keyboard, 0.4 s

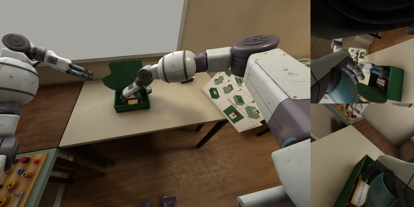R -162 561 484, -2 99 12, -99 0 -17, 66, tips 22 14 154, 29 100 155, 6 100 155. L -406 358 510, 43 79 43, -85 20 48, 60, tips 21 -18 153, 30 -98 155, 6 -98 155. Base. Head -10 50. Camera 616, 0 77 64, 100 0 0

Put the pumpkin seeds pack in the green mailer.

R> f4 x15 thumb 0 -2 0 index 0 1 0
